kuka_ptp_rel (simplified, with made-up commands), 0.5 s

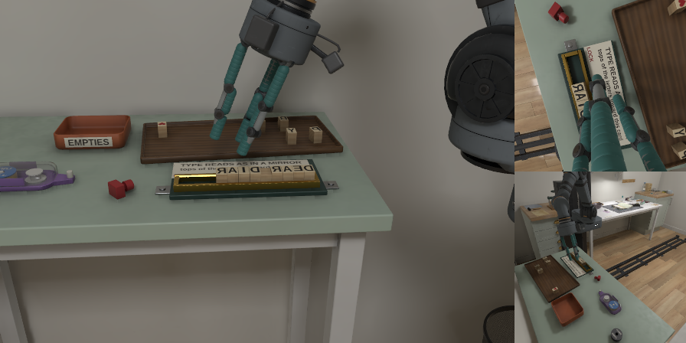R joints 5 57 16 120 22 43 -127, 468 -278 69, 37 0 -93, 44 -88 18, 41. Torso joints 695. Camera 516 408 342, -11 -89 -43, -99 11 2

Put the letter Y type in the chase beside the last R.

PTP_REL {A1 13.70, A2 0.60, A3 4.19, A4 -6.86, A5 -4.63, A6 8.37, A7 -13.26}
